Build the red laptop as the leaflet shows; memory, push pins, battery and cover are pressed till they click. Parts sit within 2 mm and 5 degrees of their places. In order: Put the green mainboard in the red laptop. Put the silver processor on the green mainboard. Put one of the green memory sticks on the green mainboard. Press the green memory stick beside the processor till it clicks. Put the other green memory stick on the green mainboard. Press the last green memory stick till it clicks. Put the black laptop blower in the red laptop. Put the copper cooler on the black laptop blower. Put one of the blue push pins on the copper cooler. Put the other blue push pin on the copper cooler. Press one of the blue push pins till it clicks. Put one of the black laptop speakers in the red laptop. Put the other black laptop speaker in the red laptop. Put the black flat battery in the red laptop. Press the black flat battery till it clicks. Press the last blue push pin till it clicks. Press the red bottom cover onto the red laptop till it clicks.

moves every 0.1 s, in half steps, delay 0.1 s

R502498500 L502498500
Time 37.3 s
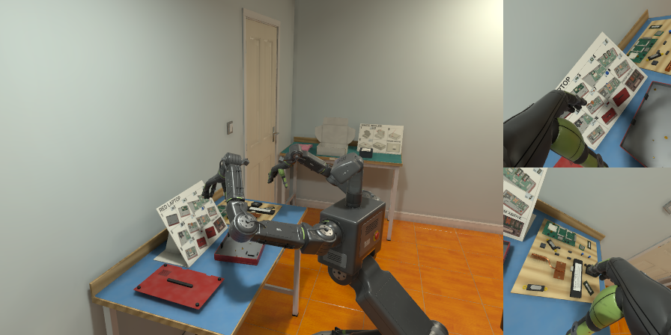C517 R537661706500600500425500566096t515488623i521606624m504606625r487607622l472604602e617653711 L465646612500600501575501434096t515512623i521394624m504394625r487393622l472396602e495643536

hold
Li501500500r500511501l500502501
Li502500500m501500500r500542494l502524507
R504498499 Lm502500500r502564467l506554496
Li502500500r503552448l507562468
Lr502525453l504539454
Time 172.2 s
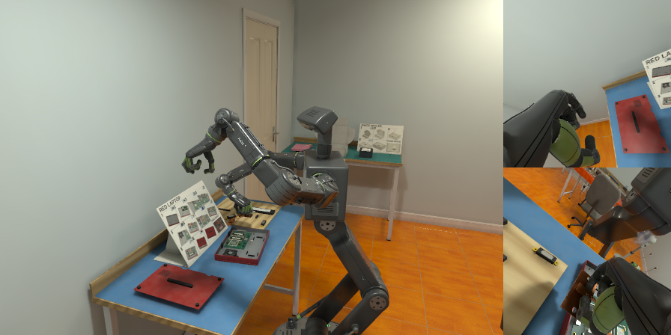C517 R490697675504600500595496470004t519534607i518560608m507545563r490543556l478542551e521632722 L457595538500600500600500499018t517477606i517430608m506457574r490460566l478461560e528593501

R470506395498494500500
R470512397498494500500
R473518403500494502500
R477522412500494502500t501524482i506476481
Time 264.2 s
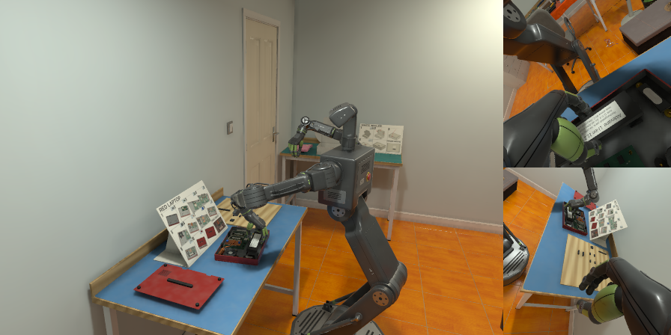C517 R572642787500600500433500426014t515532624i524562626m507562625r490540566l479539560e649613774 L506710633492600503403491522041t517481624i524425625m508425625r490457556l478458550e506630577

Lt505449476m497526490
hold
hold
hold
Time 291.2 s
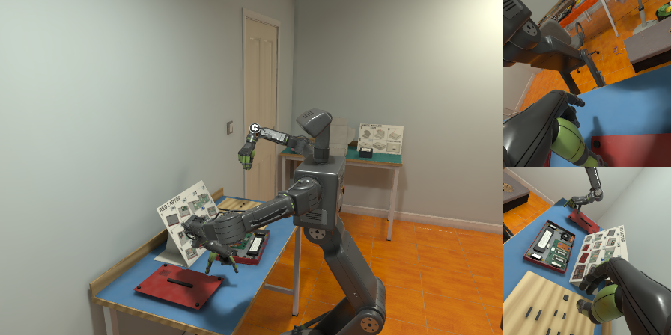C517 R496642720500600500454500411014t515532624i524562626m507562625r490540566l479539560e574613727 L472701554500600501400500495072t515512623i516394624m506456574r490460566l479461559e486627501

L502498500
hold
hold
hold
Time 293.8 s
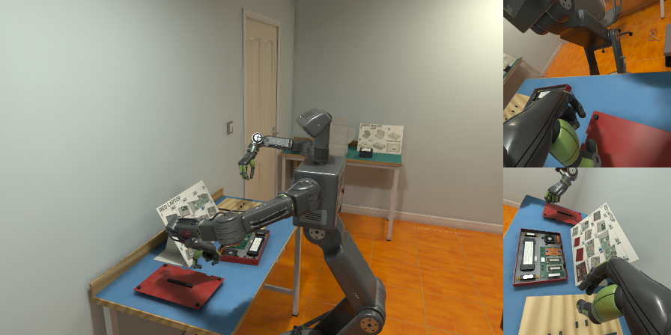C517 R498654706513598483421500439014t515533624i524562626m507562625r490540566l478539560e584618728 L455696553500600500412500452020t517478607i517430607m506456574r490460566l479461559e486627500

R505562465487532492500 L457498496500466502500i500502500e495496507
R507576467487532492500 L457500496500466500500t500501500
R506586471487528494500 L455502497500464500500
R505590477490522498500 L457506496500464500500t501495499i501506498m500500499r500500499l500500499
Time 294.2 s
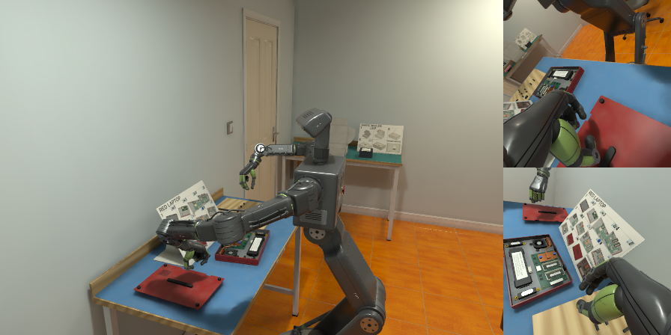C517 R498669698514594470408501460014t515533624i524562626m507562625r490540566l479539560e589622729 L445696552500600500427500431017t517476606i517432607m506456574r490460566l479461559e485627502

R506580485494514499500 L457508496500466500500t500497500i500500501m500500501r500499500l500500501
R505560491496510501500 L457510494500466500500t500494499i501505498m500500499r500500499l500500499
R503532495 L461512496500468502500t500500501i499497501m500500501r500500501l500500501
L467514497498472502500
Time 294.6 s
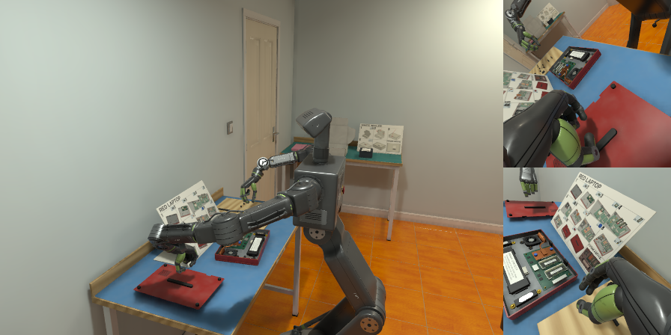C517 R499685695511593464405500470014t515533624i524562626m507562625r490540566l479539560e589625728 L436699551501600500448501415011t517472606i518436607m506456574r490460565l479461559e484629504

L475516498498478500500
L481516497500482500500
L490510498
hold
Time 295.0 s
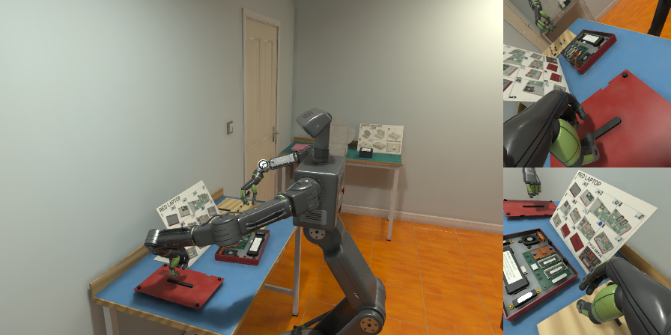C517 R499685695511593464405500470014t515533624i524562626m507562625r490540566l479539560e589625728 L430702550501600500462500408014t517473606i517433608m506456574r490460566l479461560e483631506

L502498500500500502500
hold
hold
L501514504
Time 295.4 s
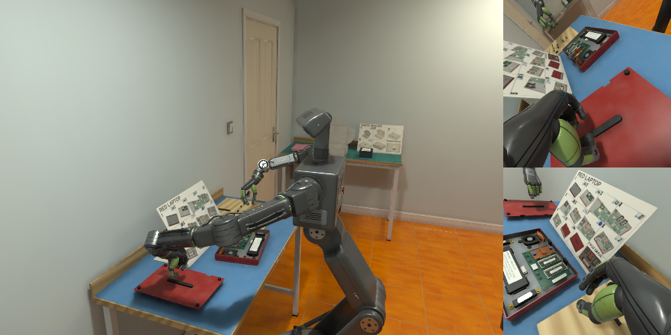C517 R499685695511593464405500470014t515533624i524562626m507562625r490540566l479539560e589625728 L430702550500600500462500408014t517473606i517433608m506456574r490460566l479461560e483631506

L497532507
L497540509500498500500e487518524
L497538507e489516524
L499532504
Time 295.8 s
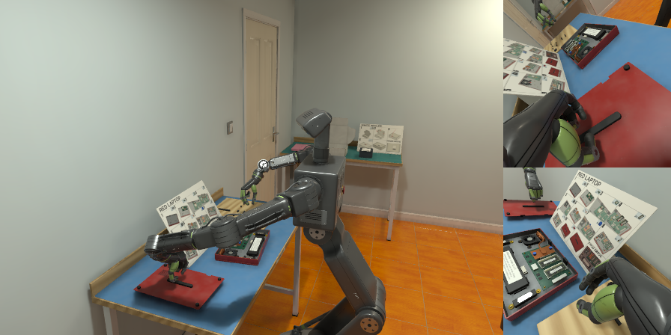C517 R499685695511593464405500470014t515533624i524562626m507562625r490540566l479539560e589625728 L429709552500600500463500407014t517473606i517433608m506456574r490460566l479461560e481635510

L500526502
L502522500
L502518500
L502510500
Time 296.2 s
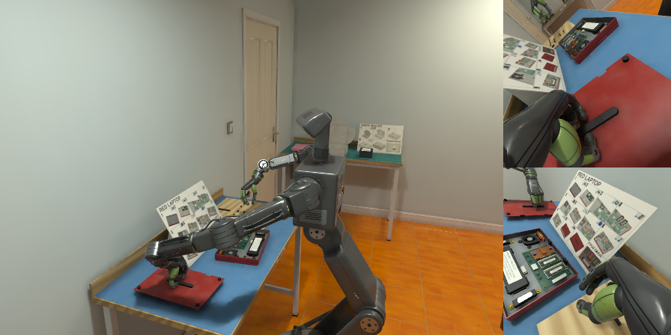C517 R499685695511593464405500470014t515533624i524562626m507562625r490540566l479539560e589625728 L429715552500600500463500407014t517473606i517433608m506456574r490460566l479461560e481638512

L502502500
hold
hold
Lt500495500i500505500
hold
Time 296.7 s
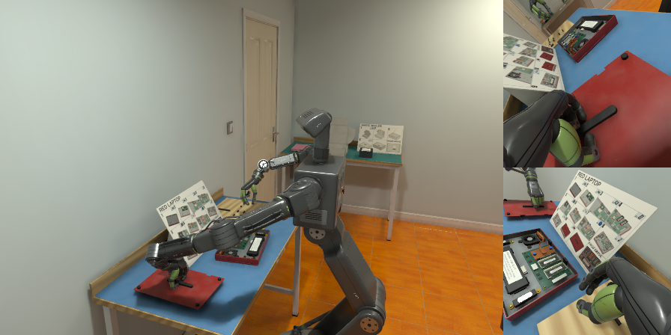C517 R499685695511593464405500470014t515533624i524562626m507562625r490540566l478539560e589625728 L429716552500600500463500407013t517473606i517433607m506456574r490460566l479461560e481638513

hold
Li500505500
hold
Lt500502500i500504500
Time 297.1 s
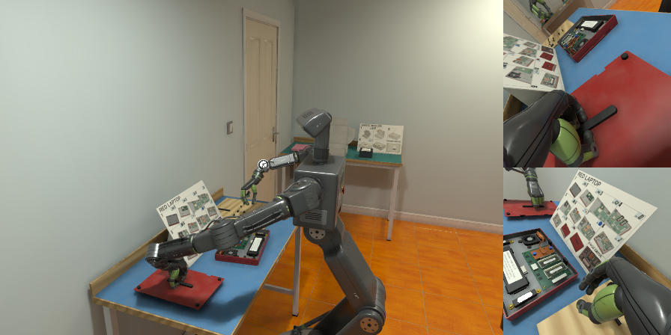C517 R499685695511593464405500470014t515533624i524562626m507562625r490540566l479539560e589625728 L429716552500600500463500407006t517469606i518439607m506456574r490460566l479461560e481638513

Lt500504500i500504500
Li500504500
Lt501500500i500500501
Lt501495499i501502499m500500499r500500499l500500499
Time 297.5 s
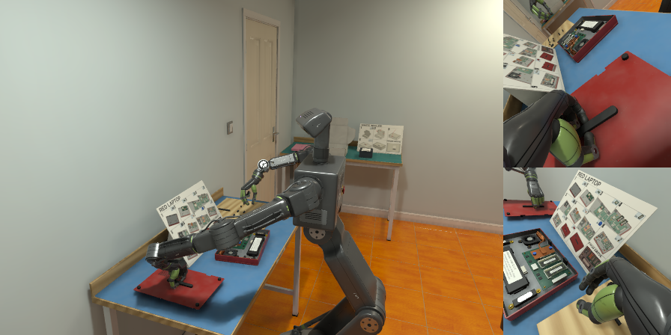C517 R499685695511593464405500470014t515533624i524562626m507562625r490540566l479539560e589625728 L429716552500600500463500407008t517472606i518442608m506456574r490460566l479461560e481638513

Lt501491497i501505497m500500497r500500497l500500497
Lt501490496i502508495l501500497
R502498498 L502498498t500493497i501507496m500500497r500500497
Lt500492497i501509496m500500497r500500497l501499497
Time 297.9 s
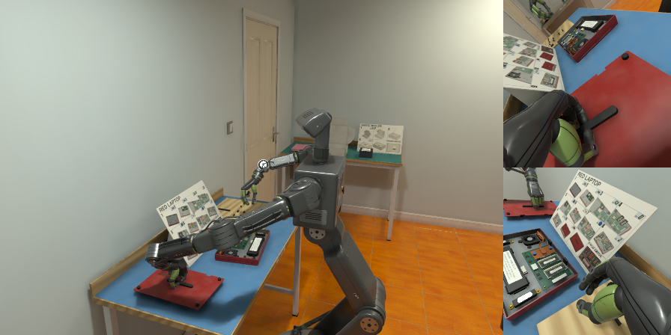C517 R499685695511593464405500470014t515533624i524562626m507562625r490540566l479539560e589625728 L429716552500600500463500407003t518467606i519442607m506456571r490460563l479461557e481638512

Lt500492497m500500497
Lm500500497r500500497
Lt501492496m500500497r500500497l500500498
hold
